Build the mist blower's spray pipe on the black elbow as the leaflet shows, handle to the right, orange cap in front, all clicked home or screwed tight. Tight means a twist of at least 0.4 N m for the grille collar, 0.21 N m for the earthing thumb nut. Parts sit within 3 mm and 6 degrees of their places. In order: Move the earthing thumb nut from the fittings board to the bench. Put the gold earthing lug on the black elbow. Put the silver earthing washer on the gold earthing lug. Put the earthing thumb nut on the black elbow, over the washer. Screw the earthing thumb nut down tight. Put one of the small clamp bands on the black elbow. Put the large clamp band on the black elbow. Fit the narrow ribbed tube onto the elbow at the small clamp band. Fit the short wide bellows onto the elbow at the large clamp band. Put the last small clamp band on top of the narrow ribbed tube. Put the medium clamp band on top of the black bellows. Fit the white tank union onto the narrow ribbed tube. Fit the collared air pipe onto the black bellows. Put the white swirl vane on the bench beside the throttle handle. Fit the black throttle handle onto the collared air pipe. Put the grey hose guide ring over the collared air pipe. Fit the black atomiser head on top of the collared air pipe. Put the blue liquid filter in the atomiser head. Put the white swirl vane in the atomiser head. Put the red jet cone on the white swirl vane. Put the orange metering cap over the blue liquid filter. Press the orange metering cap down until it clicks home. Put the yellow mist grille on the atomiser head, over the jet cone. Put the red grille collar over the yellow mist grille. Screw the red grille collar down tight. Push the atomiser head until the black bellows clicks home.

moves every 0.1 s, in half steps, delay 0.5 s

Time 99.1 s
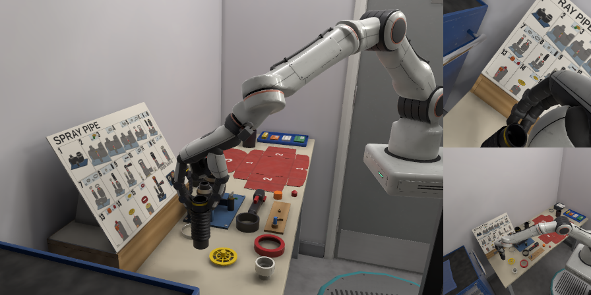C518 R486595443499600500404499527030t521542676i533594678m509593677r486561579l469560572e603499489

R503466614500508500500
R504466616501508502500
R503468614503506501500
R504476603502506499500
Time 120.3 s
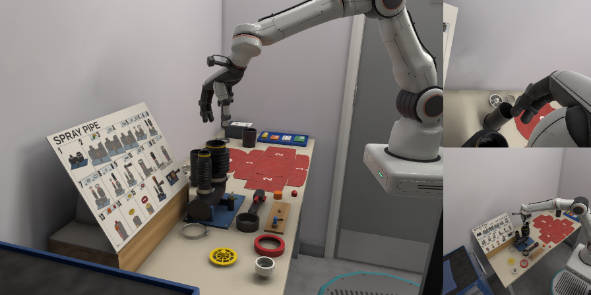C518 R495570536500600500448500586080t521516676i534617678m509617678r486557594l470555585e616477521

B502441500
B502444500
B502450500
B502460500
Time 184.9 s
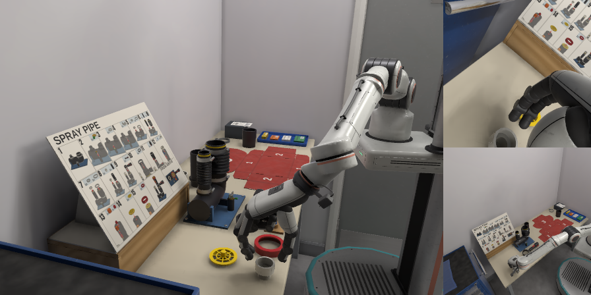C518 R525631433500600501403500524057t521527677i534606678m509606678r486557594l470556585e616531508

hold
Rt500504500i500496500m500497500
Rt500506500i500493500m500494500
hold
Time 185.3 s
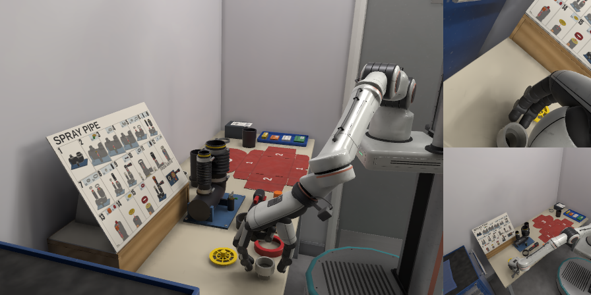C518 R525636433500600500403500523057t521527677i534606678m509606678r486557594l470556585e616533508

Rt500505500i500493500m500494500
Rt500505500i500493500m500494500
Rt500505500i500493500m500494500
Rt501508498i500495498m500496498l500500499
Rt502526493i498489496m500490495r500501497l500500497
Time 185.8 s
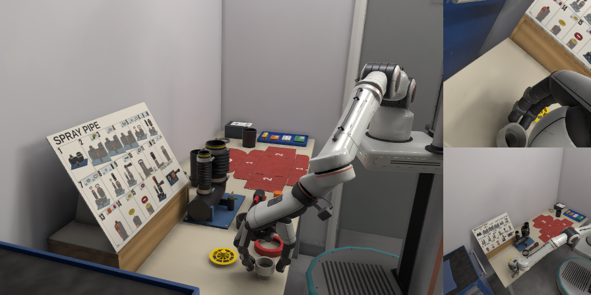C518 R525636433500600500403500523048t521532677i534601679m509602678r486557594l470556585e616533508

Rt504541486i497482494m499483493r500500496l501500496
Rt505545484i497479493m499480492r500500496l501501496
Ri497477493m499479492r499500496l501501496
Rr499500496l501501497
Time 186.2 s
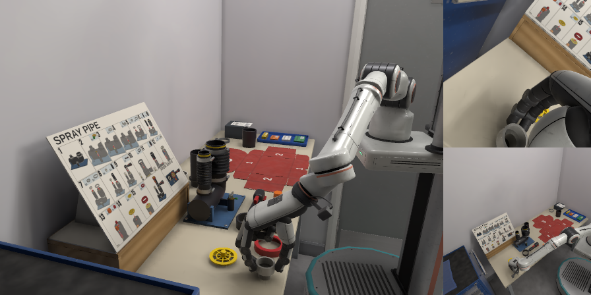C518 R525636433500600500403500523041t521533677i534595679m509596679r486557594l470556585e616533508

R501494502r500501496l501501497
R501482502r500501496l500501497
R503466501
R503458503r500501496l500501497
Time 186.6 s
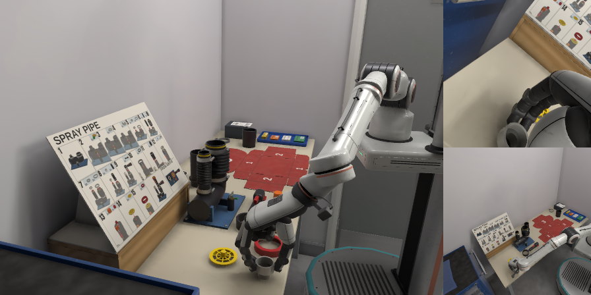C518 R525636433500600500403500523038t521537676i534595678m509597677r486557589l470556580e616533508

R503462503
R501480502r500501497l500501497
Rr499502498
R503498503
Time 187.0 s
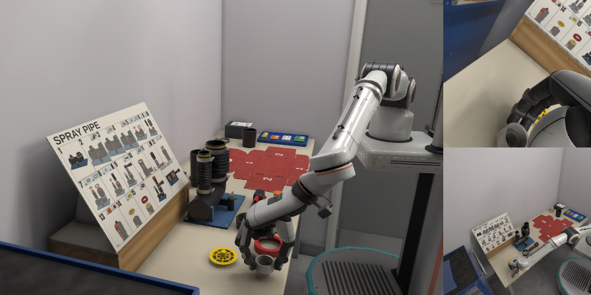C518 R525634433500600500403500523038t521537676i534595678m509596677r486558584l470558576e616532508

hold
R503496501
R501494502
R498478507
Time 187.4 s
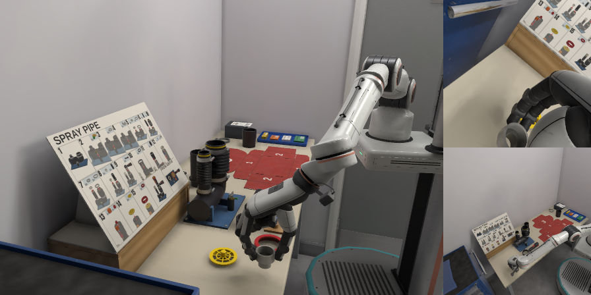C518 R525628433500600500403500523038t521537676i534595678m509596677r486559581l469559573e616528509

R494454517
R486428531
R480412544
R476400551
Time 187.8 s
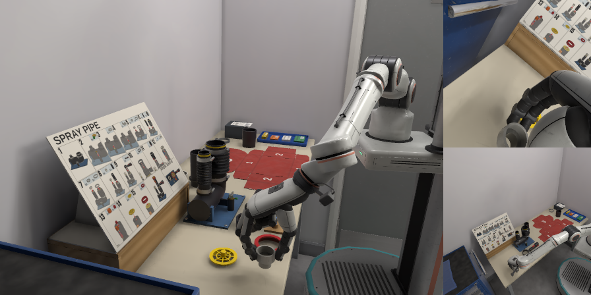C518 R525628433500600500403500523038t521537676i534595678m509596677r486560580l469559572e616528509

R474396556
R468398565
R463408575
R459424585499500498500
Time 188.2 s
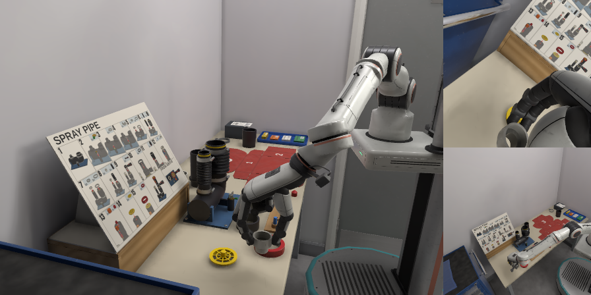C518 R522617437500600500403500523038t521537676i534595678m509596677r486560580l469559572e617521512

R453438594
R448452602
R445460605
R447466605
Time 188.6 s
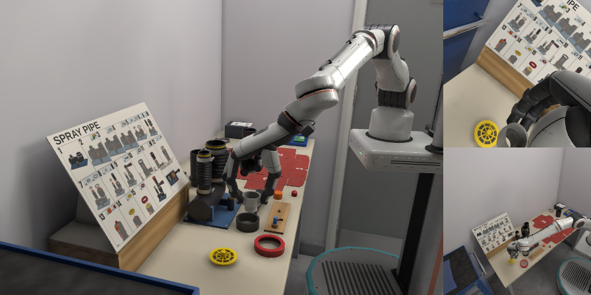C518 R516595450500600500403500523038t521537676i534595678m509596677r486560580l469559572e617506521

R447466605
R447466606
R447464606501502502500
R454472596
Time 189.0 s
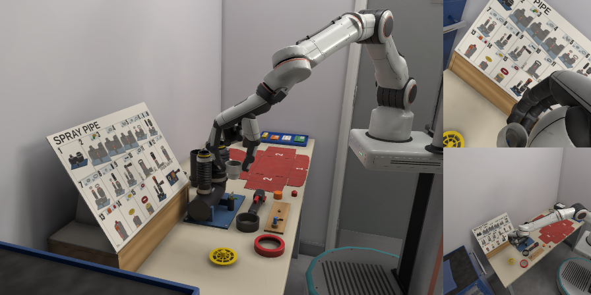C518 R503582474501600499403501523038t521537676i534595678m509596677r486560580l469559572e615494536

R459484581
R475508549
R493526522
R501524504
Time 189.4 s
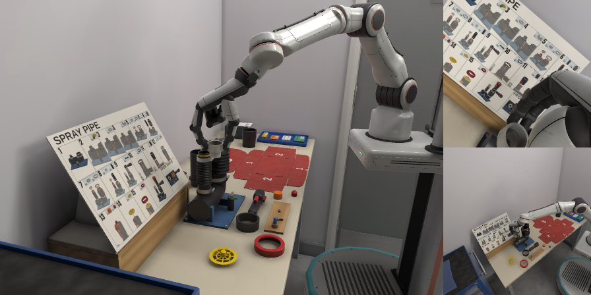C518 R493576494501600499403501523038t521537676i534595678m509596677r486560580l469559572e613491544

R503508501
hold
hold
R504508501498500501500
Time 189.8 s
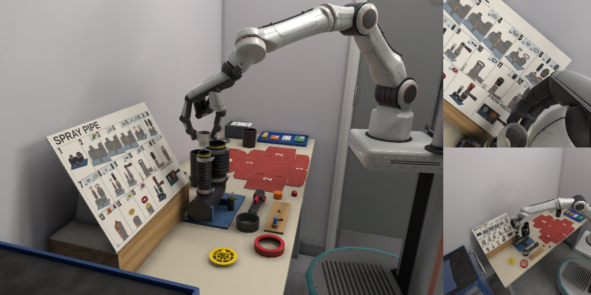C518 R485575509501600499403501523038t521537676i534595678m509596677r486560580l469559572e610490550

R504522501497500499500
R503526503
R503522503
R503510503
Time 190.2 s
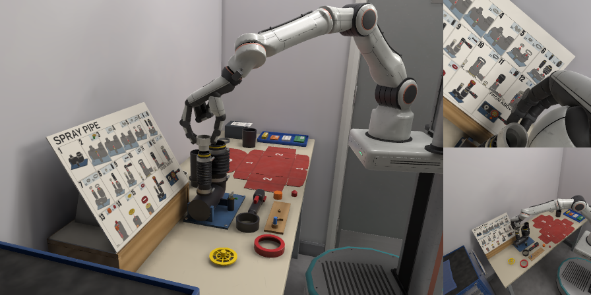C518 R485578509500600500403500524038t521537676i534595678m509596677r486560580l469559572e610490550

R503500501
hold
hold
hold
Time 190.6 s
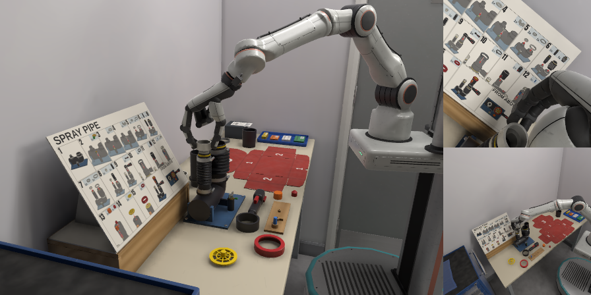C518 R486583509501600499403501524038t521537676i534595678m509596677r486560580l469559572e609491550

R503504501
R503512501
R503518501
R503522503
R503528503
R503536503
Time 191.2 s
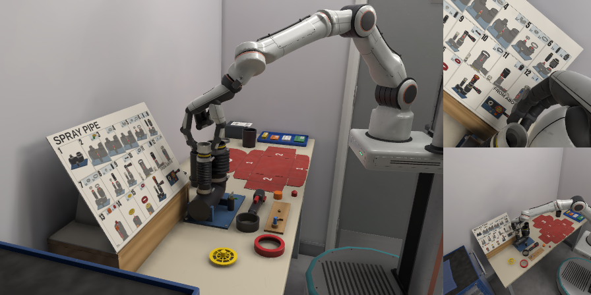C518 R486583509501600499403501524038t521537676i534595678m509596677r486560580l469559572e609491550

R503544503
R503548503
R505548502
hold
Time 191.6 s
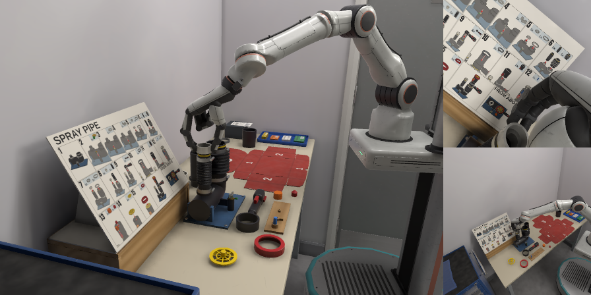C518 R485584509500600498403500523038t521536676i534595678m509596677r486560580l469559572e608492550

R506546504
hold
R506544504
R505536502
